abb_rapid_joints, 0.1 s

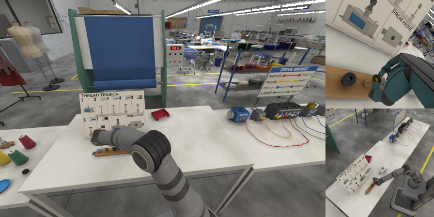R joints -23 37 12 83 130 -64 -76, 540 178 43, -1 0 -100, 68 -74 0, 8, tips 15 25 90, 15 53 92, 5 37 53. Torso joints 525. Base. Camera 22 127 635, 76 -30 -57, -37 -93 0
MoveAbsJ [-23.3,37.2,11.7,83.0,130.2,-63.7,-75.9], vmax, fine, tool0;
g_MoveTo 7.6;
Set_thumb [14.8,24.8,90.3];
Set_index [14.7,52.8,92.1];
Set_middle [5.4,37.3,53.0];
Set_torso [525.2];
Set_base [0.0,0.0,0.0];

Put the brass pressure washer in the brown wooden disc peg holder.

MoveAbsJ [-23.7,38.2,11.7,82.9,129.6,-63.0,-74.8], vmax, fine, tool0;
g_MoveTo 0.0;
Set_thumb [14.8,28.8,88.3];
Set_index [15.7,46.8,89.1];
Set_middle [5.4,37.3,52.9];
Set_base [0.0,-0.2,0.0];
